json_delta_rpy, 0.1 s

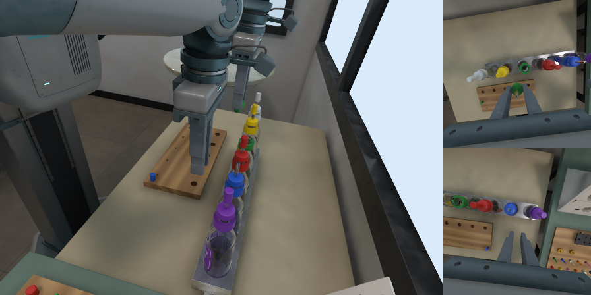R 589 -128 265, 0 0 -100, 15 -99 1, 19. L 579 110 295, -1 0 -100, 15 -99 -1, 31. Base. Camera 735 -447 559, -26 77 -59, 92 38 9

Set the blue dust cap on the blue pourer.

{"right": {"position": {"x": -20.2, "y": 11.5, "z": -13.7}, "rotation": {"roll": 0.1, "pitch": 0.0, "yaw": 0.0}, "grip": 0.18}, "left": {"position": {"x": 8.0, "y": -3.0, "z": -10.7}, "grip": 0.16}}
